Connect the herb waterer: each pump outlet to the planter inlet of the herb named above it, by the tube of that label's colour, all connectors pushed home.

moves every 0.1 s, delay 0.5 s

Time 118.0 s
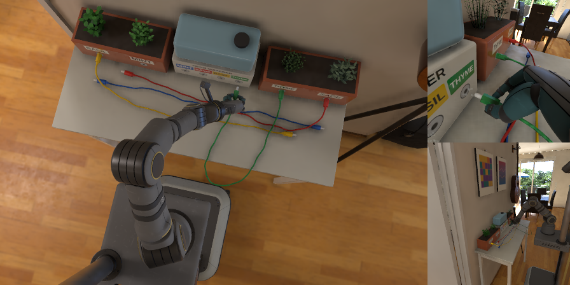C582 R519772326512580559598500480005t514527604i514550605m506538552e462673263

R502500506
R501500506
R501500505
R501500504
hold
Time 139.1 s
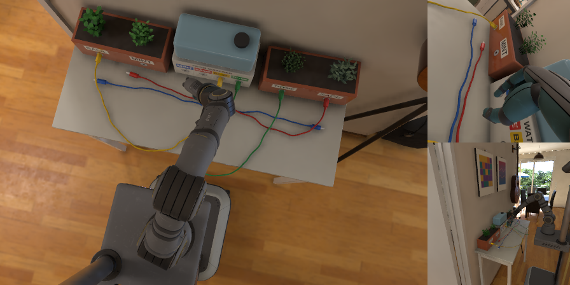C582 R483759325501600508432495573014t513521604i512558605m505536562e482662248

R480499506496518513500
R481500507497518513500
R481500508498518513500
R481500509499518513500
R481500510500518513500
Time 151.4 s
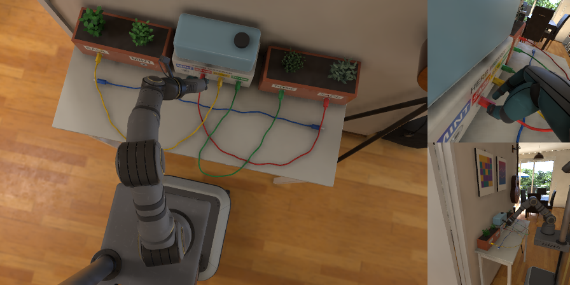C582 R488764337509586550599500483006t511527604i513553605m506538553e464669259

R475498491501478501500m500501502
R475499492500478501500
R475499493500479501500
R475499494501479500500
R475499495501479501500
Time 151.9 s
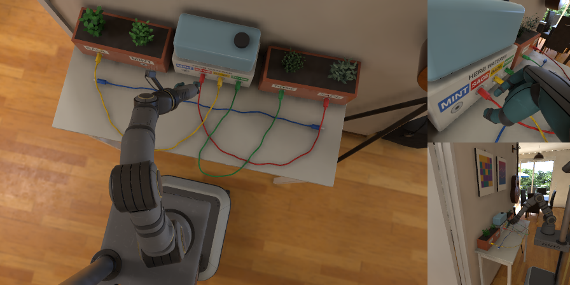C582 R478759331494585552599499512015t512520604i513559606m506536561e463662249

R474499497501478501500
R474499498501478501500
R474500499501478501500
R474500500501479501500
R474500502501479501500
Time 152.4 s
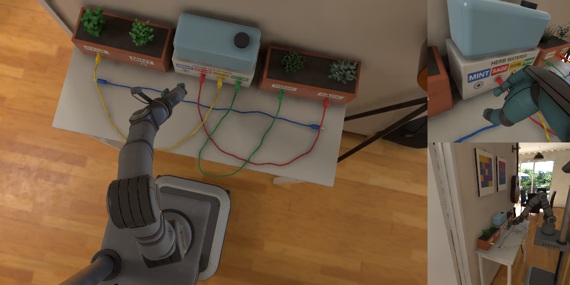C582 R466759327477584548590499544015t512520604i513559606m506537562e464659243

R473499503500478501500
R473500504500478501500
R474499504501478501500
R474500504501479501500
R474500505501479501500
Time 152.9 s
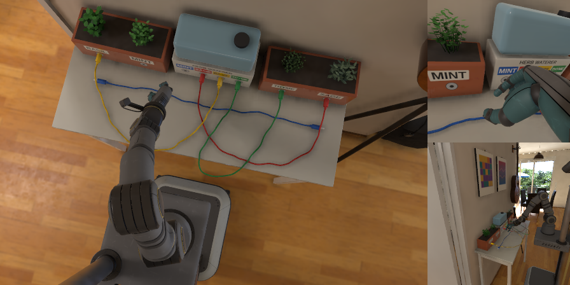C582 R454759326461583539570500571015t512520604i513559606m506537562e466658243

R474500506500480501500
R475499506500482501500
R476499506500485501500
R479500506500490501500
R482500505500494501500
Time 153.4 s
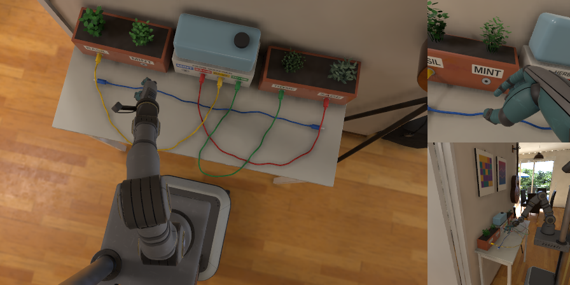C582 R442759327450583526546500589015t512520604i513559606m506537562e469659245

R489500503
hold
hold
hold
hold
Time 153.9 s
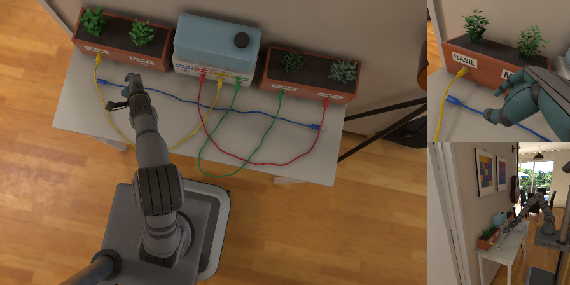C582 R430759330444582512521500598015t512520604i513559606m506537562e474663251

hold
R501499500
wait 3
B500503500
B500511500
B500517500
B501515500
hold
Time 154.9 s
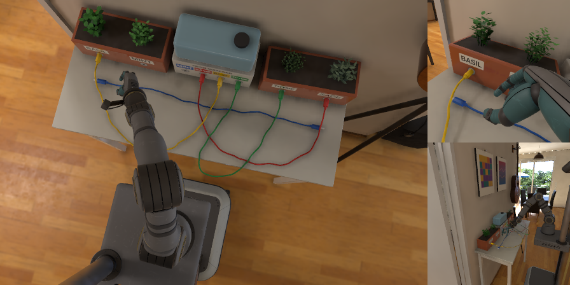C582 R428759330444582511520500598015t512520604i513559606m506537562e474663252

hold
hold
hold
hold
hold
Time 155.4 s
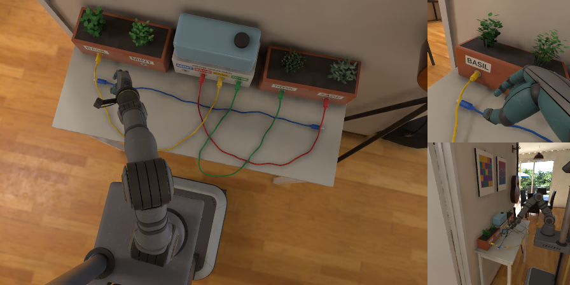C582 R422759331444582511520500598015t512520604i513559606m506537562e468663253

hold
R498504503
R495508507
R492515512
R490519515
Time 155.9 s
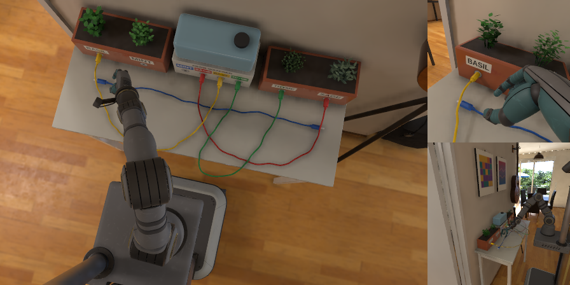C582 R423759332444582511520500598015t512520604i513559606m506537562e468663253

R490519514
R492515511
R496508507
R499503503
hold
hold
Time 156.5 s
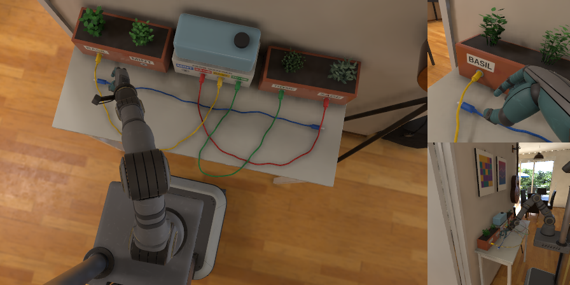C582 R420763335444582511520500598015t512520604i513559606m506537562e466667258

R497505500
R493510501
R487518502
R484522503
R483525504
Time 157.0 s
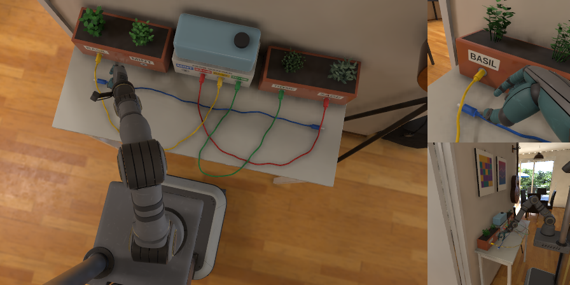C582 R418767338444582511520500598015t512520604i513559606m506537562e464670263

R483524504
R487520503
R490514502
R495508501
hold
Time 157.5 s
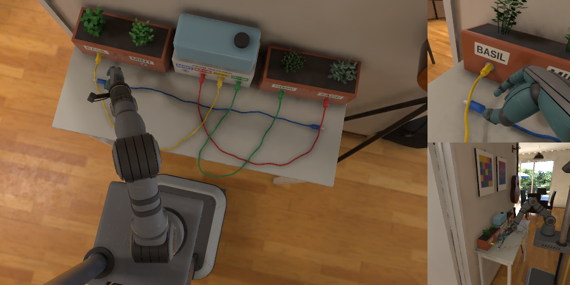C582 R413774339444582511520500598015t512520604i513559606m506537562e461673266

hold
hold
R501500500t500502501i499496500
Rt500504501i499494500
Rt500505500i500494500
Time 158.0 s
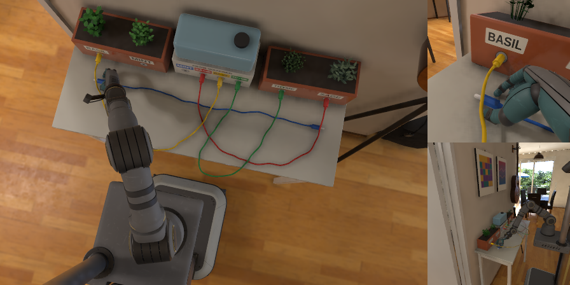C582 R408781340444582511520500598015t512520604i513559606m506537562e456680271

Rt500506500i501493500
Rt500507500i501493500
R502499500i501493500
R507498499t499503499i500496499
R513496497t500507497i501492497m500500499
R520489496t500508497m500500497
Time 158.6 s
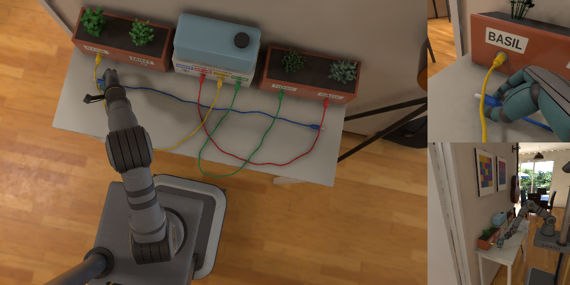C582 R408781340444582511520500598008t513524605i513553606m506537562e456680271

R523482495500502500500t501507498i501494498
R520475495500507500500m500500497
R513473495500513500500m500500497
R508476496500518500500
R507480496500521500500t500507498m500500497
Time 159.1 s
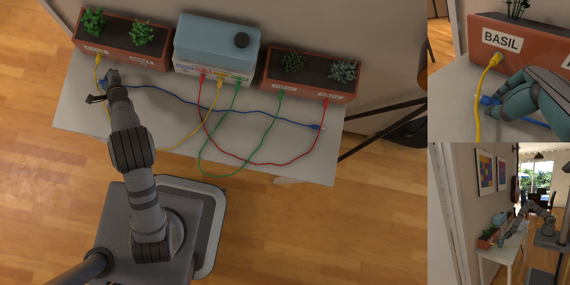C582 R411780339444582511520500598005t513525605i513549606m506537561e459678270

R508483495500522499500t500509497i501492497
R509485494500523499500t501510497i502491497m500500498
R509486493500523499500t501511497i502490496m500500498
R510488493500523500500t502512497i502488496
R511489493500522500500t502513496i502487495m500501498
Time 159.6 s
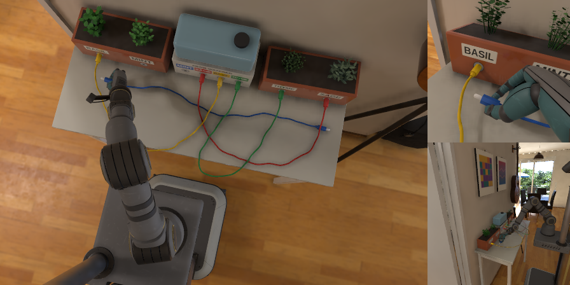C582 R417770338447582522539500592005t513526605i513550606m506537557e454669261

R512490494500522500500
R513491494499523499500t501509498i501491497
R514493495499523499500t500506498i500494498
R515495497499523500500m500499501
R516498498499523500500t501506498
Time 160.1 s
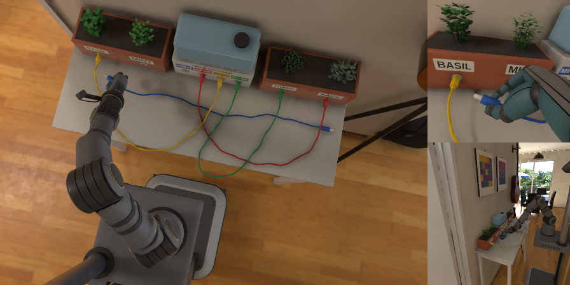C582 R421764335457582537565500576004t513526604i514549605m506537554e444666252

R516500501499523500500m500499502
R516502502499523500500
R515504504499522500500
R514506504499522500500
R514508505500522500500
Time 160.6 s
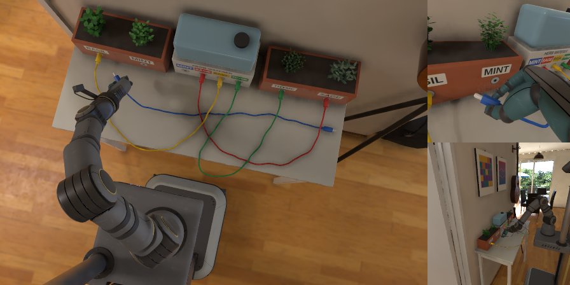C582 R428761334474583550589500546005t513526604i513550605m506537554e440665249

R512509506500522500500e489518515
R510510507500522500500
R508511506499521500500
R507513506499518500500
R506514506500515500500
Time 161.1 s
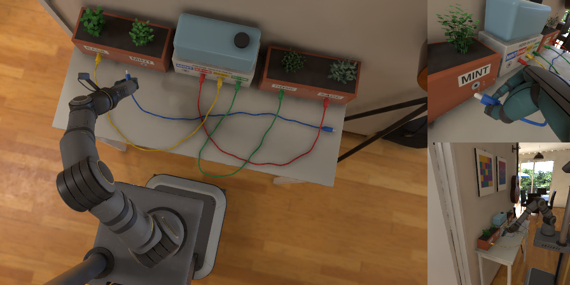C582 R435763335493583555599500513005t513526604i513550605m506537555e437670254

R504515506500510500500
R503514505
R502509503
hold
hold
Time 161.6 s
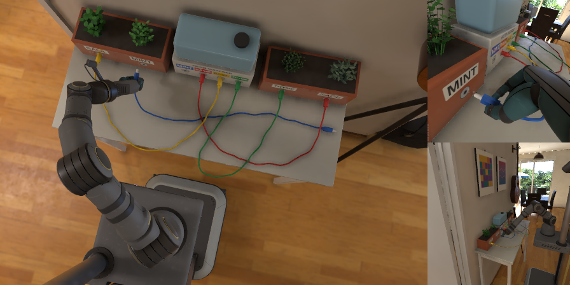C582 R439767338508584554599500484005t513526604i513550605m506537555e434677260

hold
R503500503498501501500
R504500506497501501500
R505500509496501501500
R504499510497501501500
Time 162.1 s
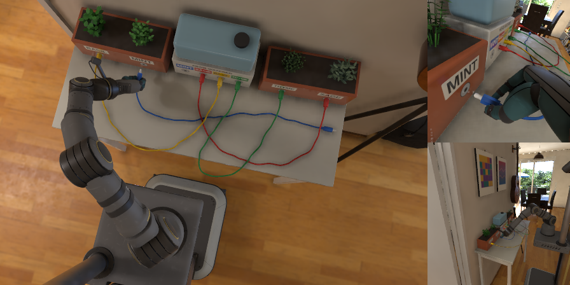C582 R440772339512584553598500478005t513526604i513550605m506537555e433683264

R504499509
R503499507
R502500505
R502499505
R502500505
R502500505
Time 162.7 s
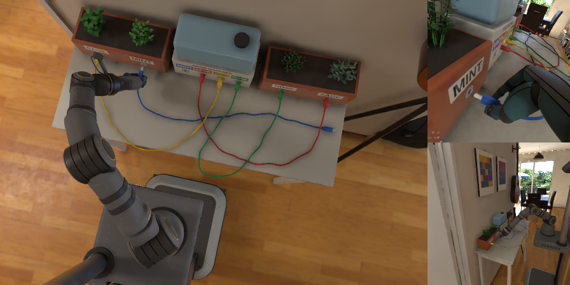C582 R441772342512586550597500477005t513526604i513550605m506537555e434685266

hold
Rt502507499
Rt502508498i501492497
Rt502509498i501490497m500501499
Rt503510497i502489496
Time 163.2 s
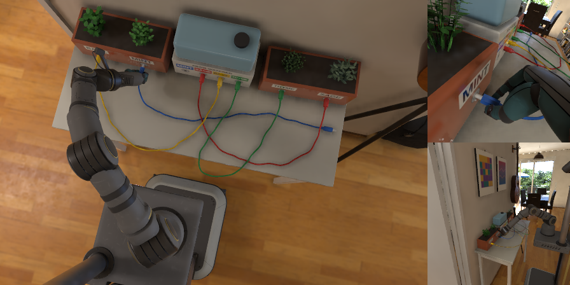C582 R441772345512586549597500476005t513526604i513550605m506537555e435687268

Rt503514496i503486495
R501499502499500500500t504522492i504478490
R501499503498501501500t504527488i505473486
R500498506497502501500m500500499
R500498508497502501500t505526488i505472485
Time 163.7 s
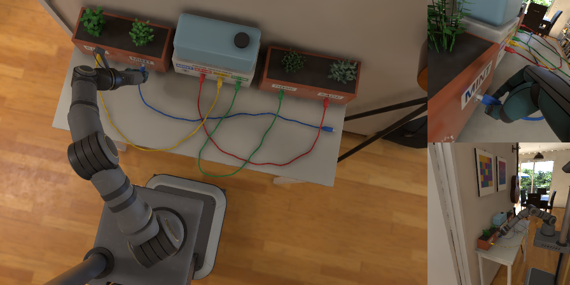C582 R441772345512586549597500476005t513526604i513550605m506538554e435687268

R501499509
R501500509
R501499510
R501499511
R501499512
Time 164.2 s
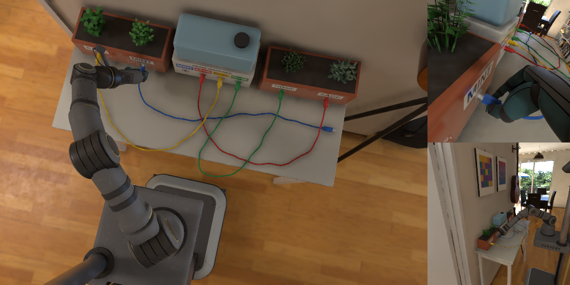C582 R441772346512588546597500474003t513528604i513550605m506538553e436688270

R502500512t504525488
R502500511
hold
hold
hold
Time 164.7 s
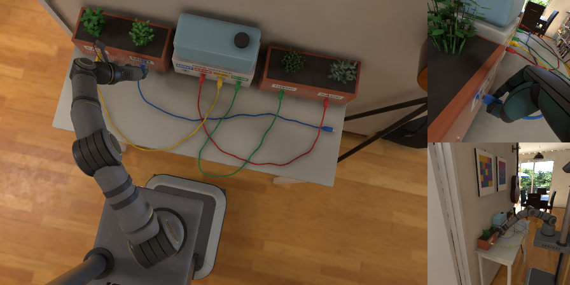C582 R441772348512589545596500473003t511529604i513551606m506538553e436691271

R500499504
R499499501
R499499499
R498499498
hold
hold
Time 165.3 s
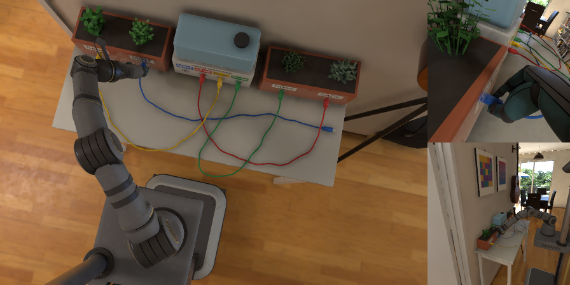C582 R442772349512588545596500473002t510529603i513551606m506538553e436691272

hold
Rt502513495i503484494
Rt499500500i500499500
R498494498t500499500i500501500
R498488494500499500500t500498500i499501500
R498480489498497500500t500498500i500500499
R499476485497495501500t500497500i500501499
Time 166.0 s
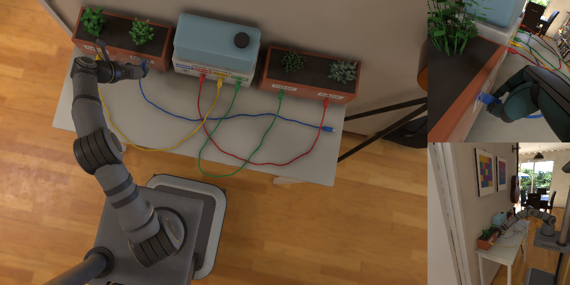C582 R441772349512588545597500474003t512529603i513551606m506538553e436690271

R502477485493491501500t500493500i500506499m500500502e507472484
R504482486491487502500t501493501m500498504e510473484
R506486487489483502500m500498506
R507489487488482501500m499499506
R508491487487482500500m499501505
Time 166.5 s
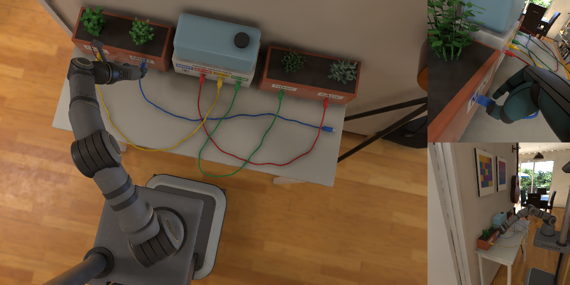C582 R440766346511589544597500477006t512527604i513554606m506538553e437684268

R508493487487482500500
R509495487487482499500
R510496486488482498500i500499500m500500501
R510497486488482497500
R510498486488482497500
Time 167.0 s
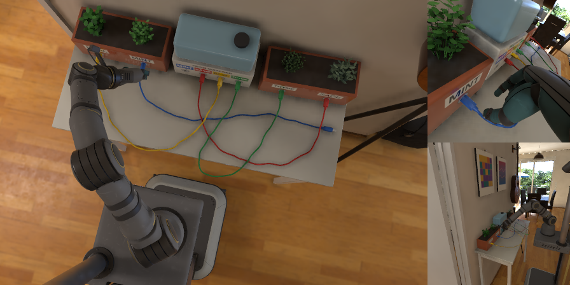C582 R442760339500595530600500501015t512520604i513560605m505536561e442674262

R510499487488482497500
R510500487488482496500
R511500487488482495500
R510501487489482494500
R511502487489482493500
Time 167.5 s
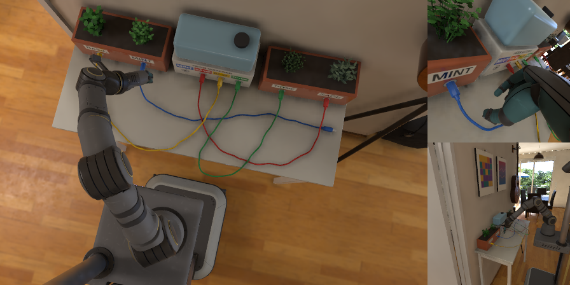C582 R446759332497599511596500529016t513520604i513559605m505536562e448668257

R510503487490482493500
R510503488490482493500
R510504488490482492500
R511505488491482491500
R510506488491482491500
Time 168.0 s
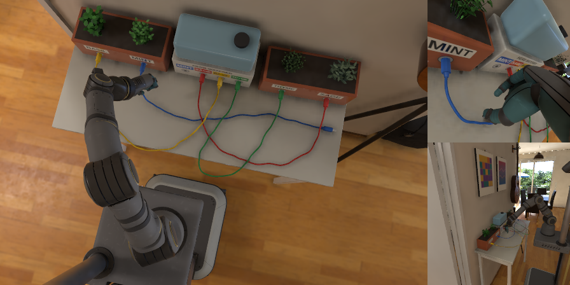C582 R450759326505600493584500555016t513520604i513559605m505536562e452665254

R510506489492482491500
R510507489493482490500
R511509490493482490500
R510511491494482489500
R510512492494482489500
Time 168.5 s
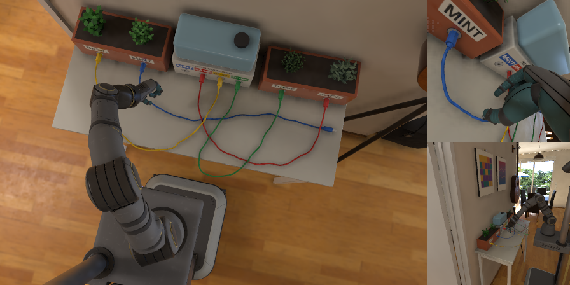C582 R455761320519597483567500574016t513520604i513559605m505536562e453663253

R510513492495483489500e493502500
R512514492496485491500e493503502
R513516493498488493500
R512517495499493496500
R511516496
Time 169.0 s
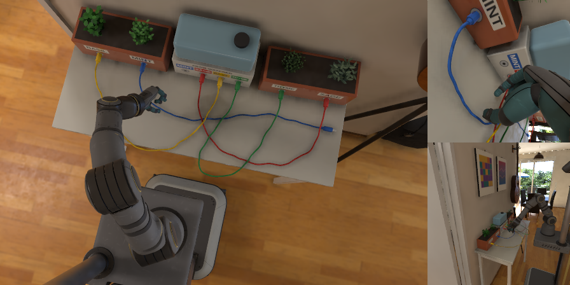C582 R460765316540590481543500590016t513520604i513559605m505536562e453663251

R507510498
hold
R502501500500500500500
hold
hold
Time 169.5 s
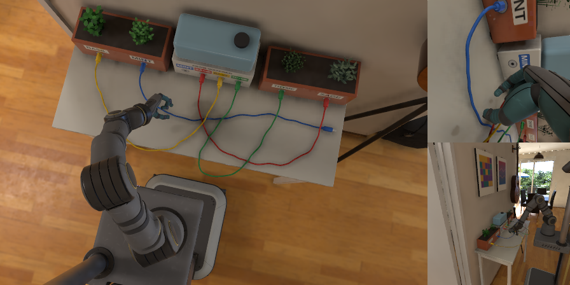C582 R465772313553584486526500597016t513520604i513559605m505536562e450665254

R504504500500503500500t500503500i500498500
R508509500500505500500t500505500i500496500
R512515499500507500500t500505500
R513517498500508500500i500496500
R512516498t500502499
R509513498t501511497i501489497m500500498
